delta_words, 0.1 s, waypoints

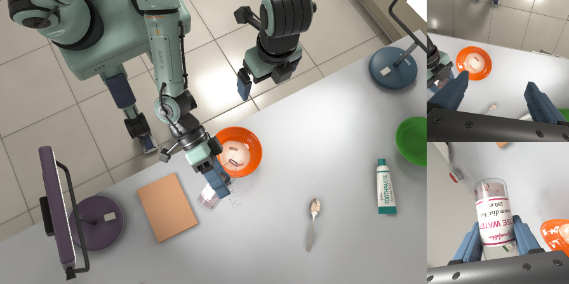R 29 832 159, 52 45 -73, 9 82 57, 49. L 112 673 350, 0 100 0, 88 0 48, 94. Camera 1689, 1 95 31, 100 -1 0

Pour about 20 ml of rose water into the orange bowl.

R right 1 down 2 tipnear 2 ccw 1 tipleft 2 close 5
